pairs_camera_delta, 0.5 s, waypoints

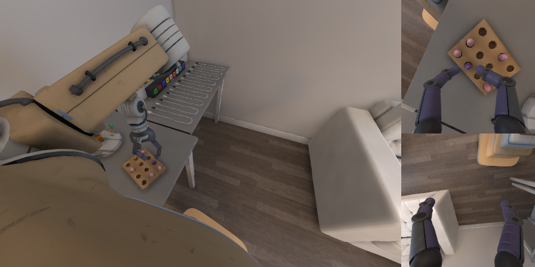R 487 187 212, 0 64 77, -85 -41 34, 126, tips 0 -74 146, 0 74 147. L -219 102 582, 5 82 58, -98 15 -13, 29, tips 0 23 146, 0 -23 146. Base. Head 32 50. Camera 586, 0 -64 -77

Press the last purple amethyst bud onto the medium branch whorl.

R: position x=+0 y=+0 z=+0 rotation rx=-0.1 ry=+0.0 rz=+0.0 | L: position x=+0 y=+1 z=+3 rotation rx=+0.1 ry=+0.2 rz=-0.5 grip=+1 thumb thumb_x=+0 thumb_y=+1 thumb_z=+0 index index_x=+0 index_y=+0 index_z=+0 | base forward=+0 left=+0 turn_left=+0.0 | head pan=-0.1 tilt=+0.0
